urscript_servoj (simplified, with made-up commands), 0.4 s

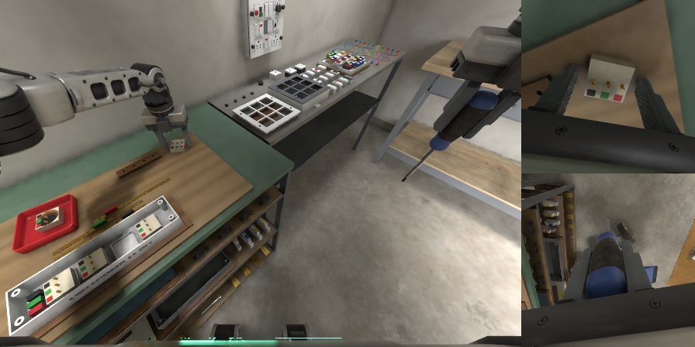R joints 113 70 -90 112 -74 107 -107, 370 -315 264, 0 0 -100, -47 -88 0, 29. L joints 87 28 -107 47 -79 74 28, 593 274 33, 0 0 -100, 16 -99 0, 65. Torso joints 462. Base. Head 0 50. Camera 117 0 450, 64 0 -77, 0 -100 0
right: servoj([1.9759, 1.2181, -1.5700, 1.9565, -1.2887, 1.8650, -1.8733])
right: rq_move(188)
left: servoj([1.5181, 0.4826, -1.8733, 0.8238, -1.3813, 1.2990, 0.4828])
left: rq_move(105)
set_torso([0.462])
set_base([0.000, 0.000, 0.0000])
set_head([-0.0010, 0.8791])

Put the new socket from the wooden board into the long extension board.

right: rq_move(255)
left: servoj([1.5180, 0.4812, -1.8733, 0.8237, -1.3818, 1.2989, 0.4842])
left: rq_move(179)
set_head([-0.0005, 0.8776])
